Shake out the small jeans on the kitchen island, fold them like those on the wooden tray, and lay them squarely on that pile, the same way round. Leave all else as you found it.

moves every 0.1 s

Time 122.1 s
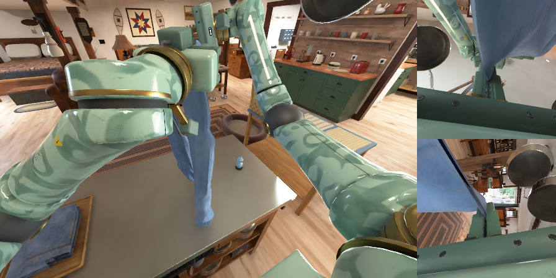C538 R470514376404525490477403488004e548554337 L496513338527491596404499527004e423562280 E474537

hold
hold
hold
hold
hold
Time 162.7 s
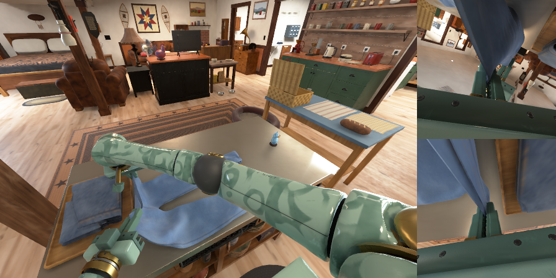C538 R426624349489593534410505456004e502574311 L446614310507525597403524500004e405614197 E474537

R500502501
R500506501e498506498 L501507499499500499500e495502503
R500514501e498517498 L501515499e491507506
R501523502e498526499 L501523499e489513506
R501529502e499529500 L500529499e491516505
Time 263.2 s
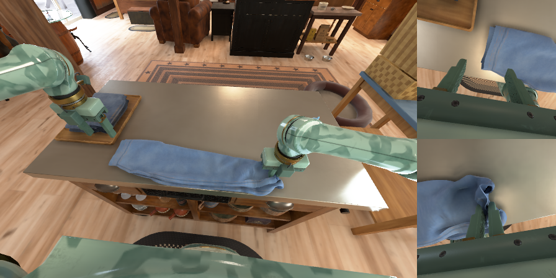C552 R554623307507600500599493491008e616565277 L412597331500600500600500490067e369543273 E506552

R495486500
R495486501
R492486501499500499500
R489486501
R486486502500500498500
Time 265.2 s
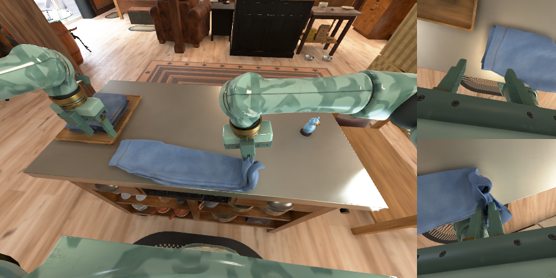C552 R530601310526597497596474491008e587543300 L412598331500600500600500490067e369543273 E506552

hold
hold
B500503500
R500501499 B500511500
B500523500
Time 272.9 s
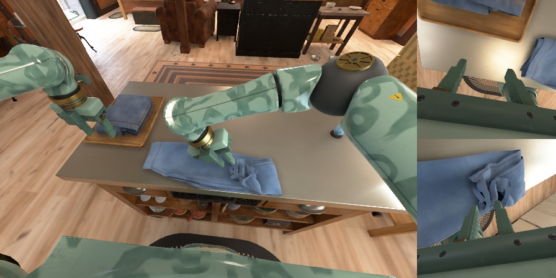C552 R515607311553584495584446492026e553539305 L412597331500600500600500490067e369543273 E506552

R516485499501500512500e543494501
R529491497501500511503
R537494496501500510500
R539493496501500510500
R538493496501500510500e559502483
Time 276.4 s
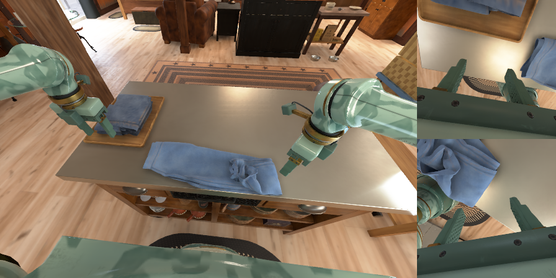C552 R559601306500600500567500574077e623556271 L412597331500600500600500490067e369543273 E506552

R492507500500483500505
R492507500501483500500
R492507500501482500506e494509505
R493507500500482500500
R493507500500484500500
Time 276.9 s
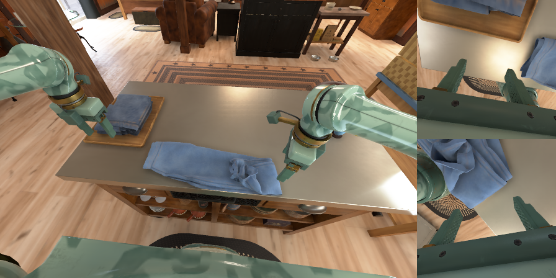C552 R555604306500600500540500591088e620561274 L412597331500600500600500490067e369543273 E506552

R496504500500490500500
hold
R500501499
hold
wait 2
R499502500500507500491
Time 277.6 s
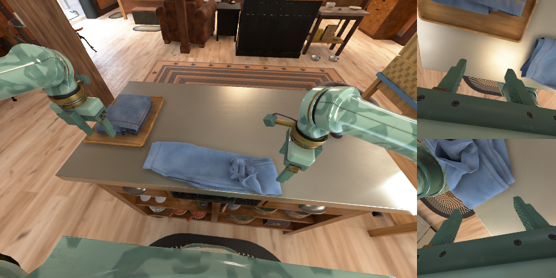C552 R554605306500600500535500594088e619562275 L412597331500600500600500490067e369543273 E506552

R498504499500514501482
R497505499499518501500
R498505499499518501491
R497504499499518501500
R498504499499518501491
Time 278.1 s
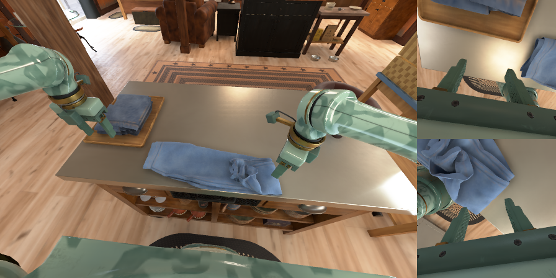C552 R553606306498600499558502581062e619561275 L412597331500600500600500490067e369543273 E506552

R498504499500518501500
R498505499500518502492
R497505499499517502500e500501499
R497505499499517501491
R497504499499518501500
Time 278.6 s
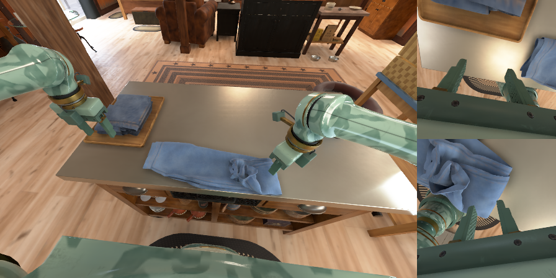C552 R551609306496600499583504556036e619562275 L412597331500600500600500490067e369543273 E506552

R497504499499518501491
R498504499499518501500
R498505499500518502491
R498505499500517502500
R497505499499517501492
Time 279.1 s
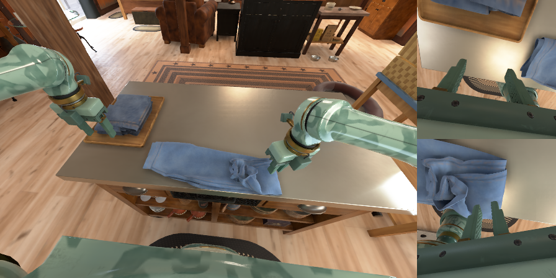C552 R550611305493600500596507526018e620561274 L412598331500600500600500490067e369543273 E506552

R497504500499517501500
R497504500499518501491
R498504499499518501500
R498505499499517501500
R499509499500510501500
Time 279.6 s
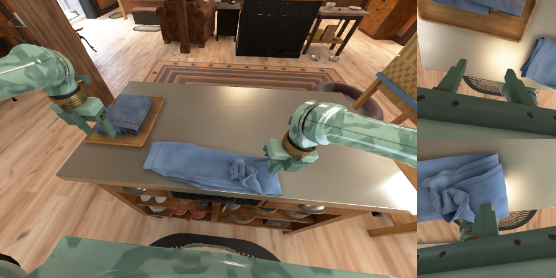C552 R549612305492600500600508497000e619561275 L412597331500600500600500490067e369543273 E506552

R500513499
R500516500
R500516500500500500500
R500516500
R500516500e499510497
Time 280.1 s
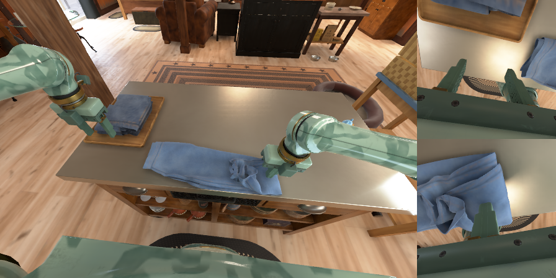C552 R548619305491600501599509491000e619565273 L412597331500600500600500490067e369543273 E506552

R500515500
R500515500500500500514
R497510500
R494504500500500500513
R492501500
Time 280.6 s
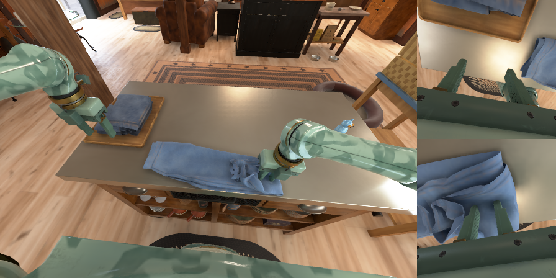C552 R547625305491600501599509491027e618569273 L412597331500600500600500490067e369543273 E506552

R492501500500500500514
R492501500
R492501501500500500514
R491501501
R491501501500500501514
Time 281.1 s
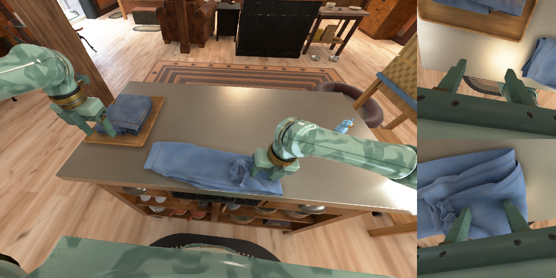C552 R543624306492600500599508491055e615570276 L412597331500600500600500490067e369543273 E506552

R491501500
R492501500500500500513
R492501500
R492501501500500500514
R492501501
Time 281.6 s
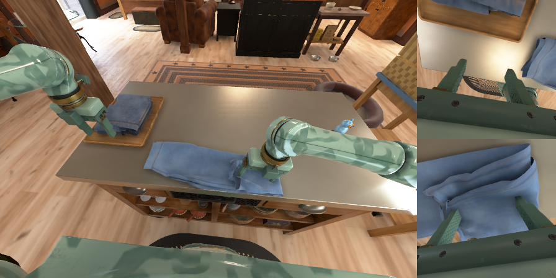C552 R539624306492600500599508491096e611570280 L412597331500600500600500490067e369543273 E506552

R492501501500500501514
R491501500
R492501500
R495501500
R498500500
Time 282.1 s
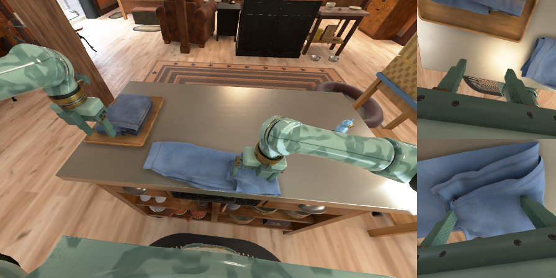C552 R535623306492600500599508491110e609570282 L412597331500600500600500490067e369543273 E506552

R500494500
R500487500
R500480500
R500474499
R500469499
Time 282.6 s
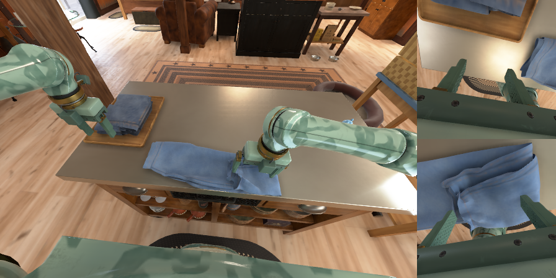C552 R535615306491600501599509491110e609564284 L412597331500600500600500490067e369543273 E506552

R500466499
R500466500e499474507
R500468500
R499481499
hold
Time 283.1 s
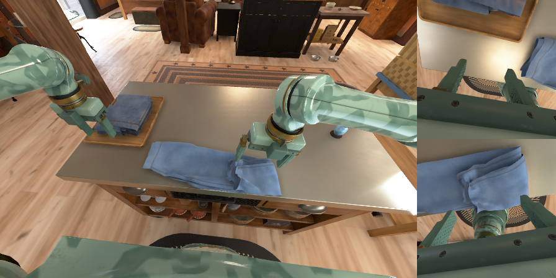C552 R535599306491600501599509491110e610553287 L412597331500600500600500490067e369543273 E506552

R500501499
hold
R503501500500500500495 L501502499500500499500
R516499498 L509505499499500494500
R531496496501500501495 L517508499499500489497
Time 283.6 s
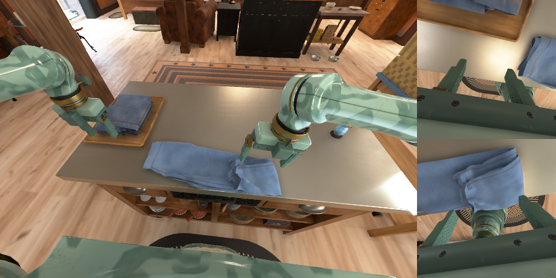C552 R537598306491600500599509491105e612553285 L414598331503600500599497491067e369543273 E506552

R539495494 L521509499499500487500
R540495494500500501495 L522508498499500486500
R539495495500500501500 L521509498499500486500
R539495495500500501495 L520510499498500486500
R539495495500500501500 L521509499498500486500
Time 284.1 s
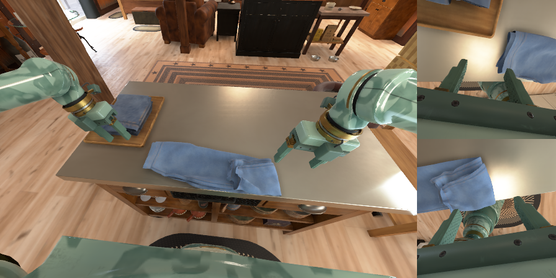C552 R558595304488599501599512491090e627550267 L424603331527596497596472491064e369546273 E506552

R539495494500500501495 L522509499499500486497
R540495494500500501500 L521509499499500486500
R540496494500500501495 L520508498499500486500
R540496495 L521508498498500486500
R539495495500500501495 L520509499498500486500
